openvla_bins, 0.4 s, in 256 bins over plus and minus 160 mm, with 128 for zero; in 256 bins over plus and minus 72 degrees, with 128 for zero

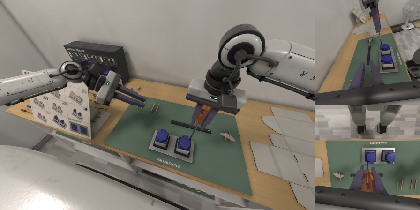R 147 69 382, 0 68 74, -90 -33 30, 25. L -67 -13 461, 83 37 41, -12 84 -52, 20. Base. Camera 546, 0 -68 -74

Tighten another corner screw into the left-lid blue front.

127 128 128 128 68 63 0 128 128 128 128 128 128 40 128 128 128
